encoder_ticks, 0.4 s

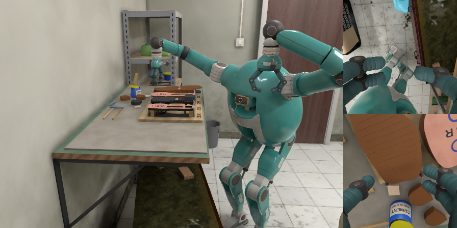R joints 118 117 -71 107 111 -106 -11, 378 -473 119, -3 -2 -100, 85 52 -3, 67, tips 0 -44 145, 12 40 146, -12 40 147. L joints 128 92 -55 116 -54 115 15, 367 273 199, 0 0 -100, 65 -76 0, 35, tips 0 27 130, 12 -26 131, -12 -26 131. Torso joints 372. Base. Camera 1284 868 466, -57 -76 -33, -80 60 -1
3390,3378,1236,3264,3308,838,1924,67,0,-44,145,12,40,146,-12,40,147,3505,3092,1424,3368,1437,3355,2224,35,0,27,130,12,-26,131,-12,-26,131,372,0,0,2048

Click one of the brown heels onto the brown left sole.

3348,3311,1238,3123,3263,861,2147,66,0,-41,145,12,40,146,-12,41,147,3505,3092,1424,3368,1437,3355,2224,35,0,26,130,12,-25,131,-12,-25,131,372,0,0,2048
